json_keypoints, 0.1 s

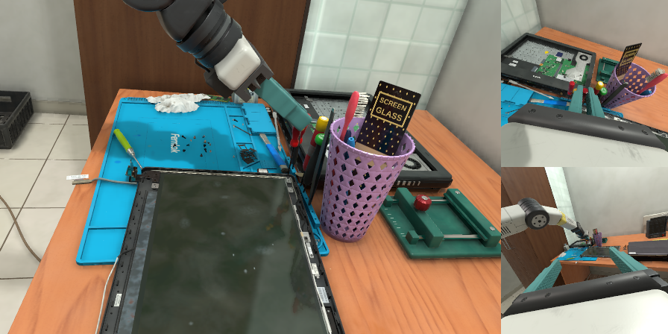R 562 -24 256, 30 95 -7, 95 -30 1, 110. L 803 687 117, 50 60 -62, 77 -63 1, 11. Camera 1042 242 343, -48 69 -54, 77 62 12
{"right": {"points": [525.5, -138.3, 264.5, 499.9, -4.5, 255.6, 623.8, -43.9, 256.3]}, "left": {"points": [742.7, 614.7, 191.6, 814.7, 677.3, 117.1, 790.8, 696.9, 116.9]}}

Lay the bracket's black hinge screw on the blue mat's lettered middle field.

{"right": {"points": [525.4, -138.5, 264.4, 500.0, -4.7, 255.5, 623.8, -44.2, 256.3]}, "left": {"points": [731.7, 626.4, 192.9, 809.4, 679.6, 117.9, 796.2, 694.9, 117.7]}}
